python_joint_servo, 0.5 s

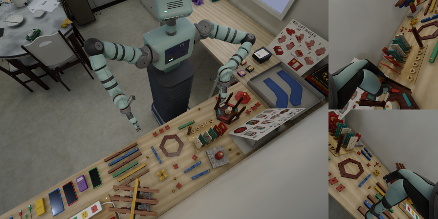R joints 7 137 -47 129 28 -3 95, 314 -460 1079, 0 0 -100, 100 0 0, 81, tips 13 -10 103, 18 89 104, 3 90 105. L joints 65 62 -72 122 65 -71 80, 442 135 1020, 0 0 -100, -91 41 0, 6, tips 13 -27 104, 13 -52 105, 6 -37 53. Torso joints 350. Base. Camera 765 -464 2052, -40 19 -90, 51 86 -4
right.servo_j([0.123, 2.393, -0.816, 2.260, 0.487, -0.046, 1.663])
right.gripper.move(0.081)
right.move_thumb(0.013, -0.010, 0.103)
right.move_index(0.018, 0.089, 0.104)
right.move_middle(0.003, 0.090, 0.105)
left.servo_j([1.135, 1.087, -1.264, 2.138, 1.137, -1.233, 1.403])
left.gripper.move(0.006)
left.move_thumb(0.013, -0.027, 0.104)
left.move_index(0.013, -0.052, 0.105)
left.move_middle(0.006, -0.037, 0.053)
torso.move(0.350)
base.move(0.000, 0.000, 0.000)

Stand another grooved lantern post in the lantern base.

right.servo_j([0.118, 2.392, -0.811, 2.258, 0.488, -0.047, 1.663])
left.servo_j([0.988, 1.251, -1.270, 2.119, 1.062, -0.930, 1.081])
left.gripper.move(0.000)
left.move_thumb(0.014, -0.039, 0.100)
left.move_index(0.015, -0.041, 0.101)
